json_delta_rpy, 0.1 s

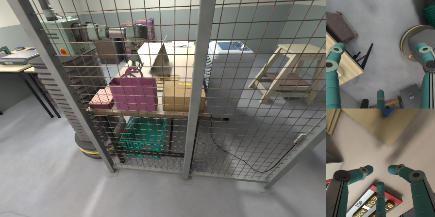R 269 -434 66, 0 -1 -100, -17 99 -1, 35, tips 0 -26 147, 22 12 147, -22 13 146. L 467 414 270, 0 0 -100, 0 -100 0, 142, tips 0 82 147, 71 -41 147, -71 -41 147. Base. Camera -905 -906 579, 76 16 -63, 17 -98 -5

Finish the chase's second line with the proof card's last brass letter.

{"right": {"position": {"x": -19.0, "y": -20.7, "z": -0.4}, "rotation": {"roll": 0.1, "pitch": -0.6, "yaw": 4.1}}}
